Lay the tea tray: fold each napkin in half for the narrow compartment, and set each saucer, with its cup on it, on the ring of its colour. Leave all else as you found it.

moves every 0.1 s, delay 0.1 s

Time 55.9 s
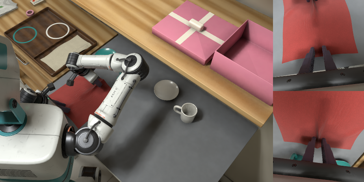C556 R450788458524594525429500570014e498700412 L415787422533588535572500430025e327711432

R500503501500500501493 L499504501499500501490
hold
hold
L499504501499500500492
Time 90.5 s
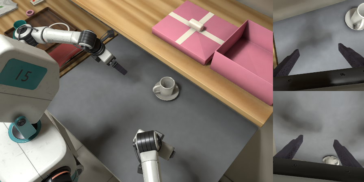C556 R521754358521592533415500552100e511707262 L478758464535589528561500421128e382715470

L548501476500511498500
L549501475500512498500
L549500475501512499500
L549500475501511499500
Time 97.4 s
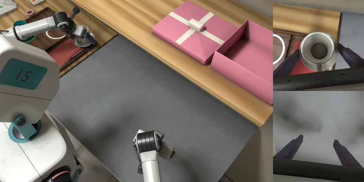C556 R521754358521592533415500552100e511707262 L425775527519588543591500460121e345723468

L455500532501490500500
L456501531501490500500
L456500531500490500500
L456500531500490500500
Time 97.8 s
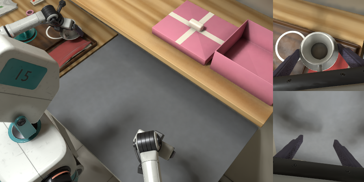C556 R521754358521592533415500552100e511707262 L408776539514588545596500471121e338722465

L457500531500490500500
L459500529501491501500
L468499523501493501500
L478499515501495500500
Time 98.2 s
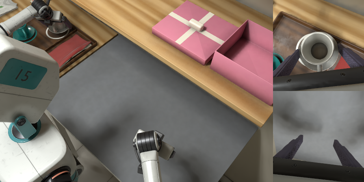C556 R521754358521592533415500552100e511707262 L388776554506588547599500487121e336722464

L489499507
L496499502500499500500
hold
hold
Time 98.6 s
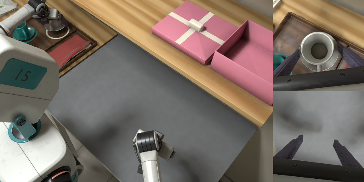C556 R521754358521592533415500552100e511707262 L383776557505588547600500491121e336722464

hold
hold
L500505500
L500512499
L500516499
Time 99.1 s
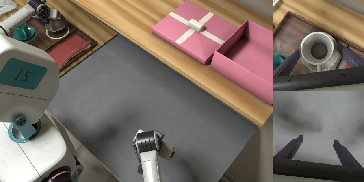C556 R521754358521592533415500552100e511707262 L383778557505588547600500490121e336722465

L500515499
L499513499
L500510500500500500510
hold
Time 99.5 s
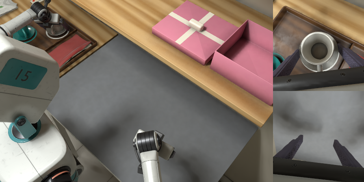C556 R521754358521592533415500552100e511707262 L383785557505588547600500490121e336724464

hold
L500500499
hold
hold
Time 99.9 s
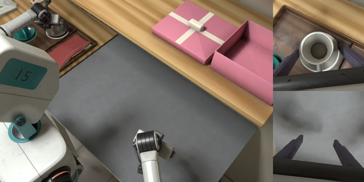C556 R521754358521592533415500552100e511707262 L383785557505588547600500490128e336724464

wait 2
L499491496
L499481490
L498470484
L499464480
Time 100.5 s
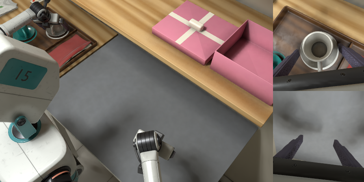C556 R521754358521592533415500552100e511707262 L383781555505588547600500490128e334723463

L498462475
L497463470
L496468465
L496474461
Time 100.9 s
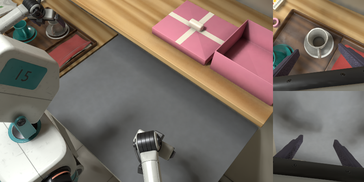C556 R521754358521592533415500552100e511707262 L382765544505588547600500490128e327720460

L497477458
L496479457
L496480457
L497481459
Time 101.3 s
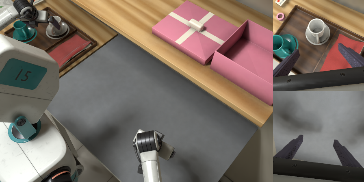C556 R521754358521592533415500552100e511707262 L380754526505588548600500490128e318719453

L498484467e492502494
L498488476e495503497
L499495487e498502499
Le500500501
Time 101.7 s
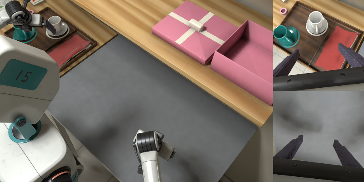C556 R521754358521592533415500552100e511707262 L379747512505588548600500490128e314719450

hold
hold
hold
hold
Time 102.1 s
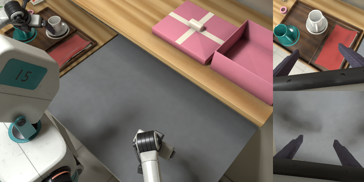C556 R521754358521592533415500552100e511707262 L379747511505588547600500491128e314719450

hold
hold
hold
hold
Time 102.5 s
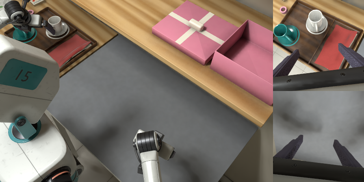C556 R521754358521592533415500552100e511707262 L379747511505588547600500490128e314719450

hold
hold
